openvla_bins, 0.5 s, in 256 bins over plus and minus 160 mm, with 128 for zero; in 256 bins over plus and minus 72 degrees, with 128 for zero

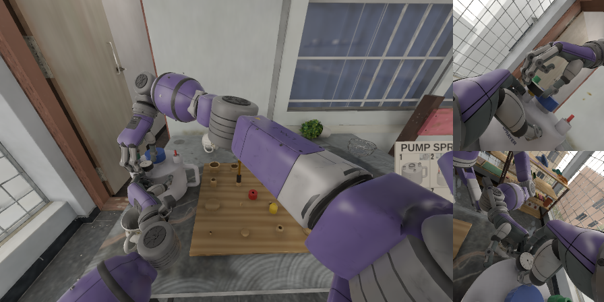R -240 37 460, 0 86 51, -34 48 -81, 44, tips 15 17 124, 24 76 125, 6 76 125, -10 40 66. L -216 76 481, 7 -39 92, 98 22 2, 42, tips 15 -8 125, 15 -86 125, 6 -44 74, -10 -40 66. Base. Head -48 31. Camera 443, 0 -86 -51

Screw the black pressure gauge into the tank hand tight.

128 128 128 128 128 128 87 128 133 128 128 124 128 128 124 128 128 128 128 128 128 128 128 128 128 109 128 128 128 128 128 128 128 128 128 128 128 128 128 128 128 128 128
